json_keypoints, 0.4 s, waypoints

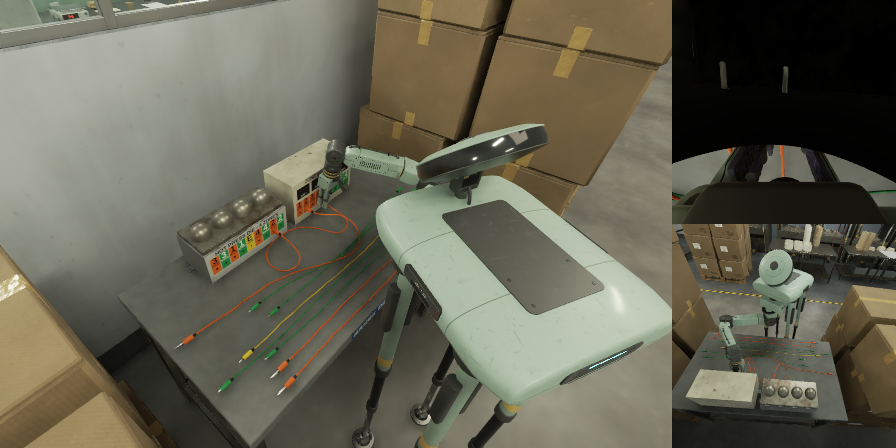R 738 110 62, 16 10 -98, 54 -84 0, 21. Base. Camera -331 499 952, 69 -28 -67, -36 -93 3
{"arm": {"points": [718.6, 98.0, 179.3, 726.8, 127.7, 61.6, 748.8, 93.3, 61.5]}, "base": [0.0, 0.0, 0.000]}

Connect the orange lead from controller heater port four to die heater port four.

{"arm": {"points": [715.9, 96.9, 188.3, 722.8, 128.1, 70.5, 747.1, 90.7, 70.4]}}
